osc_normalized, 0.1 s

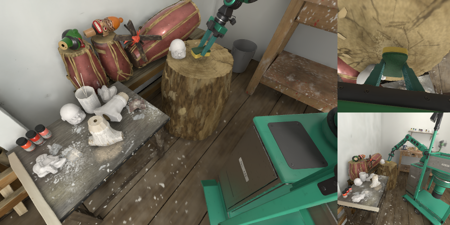R 908 248 180, -8 43 -90, -98 -18 1, 49. Camera 55 494 733, 61 -4 -79, -7 -100 0

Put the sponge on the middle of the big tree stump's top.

[0.038, -0.013, -0.002, 0.000, 0.000, 0.000, 0.27]
